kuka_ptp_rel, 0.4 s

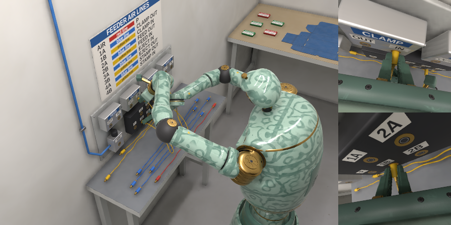R joints 102 14 -98 81 -143 55 -98, 680 36 99, 66 36 -66, -2 -87 -49, 13. L joints 125 17 -99 79 -126 82 -135, 680 50 254, 64 -7 -77, 0 -100 9, 13. Torso joints 229. Base. Camera -120 1106 1311, 40 -64 -66, -86 -51 -3

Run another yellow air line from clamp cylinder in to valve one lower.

R: PTP_REL {A1 0.82, A2 1.32, A3 0.07, A4 2.83, A5 1.72, A6 0.96, A7 -0.71}
R: GRIP(23.7)
L: PTP_REL {A1 1.26, A2 0.64, A3 -0.01, A4 2.15, A5 1.02, A6 2.02, A7 0.06}
L: GRIP(23.7)
SET_base({forward 0.9, left 0.1, turn_left -0.01})
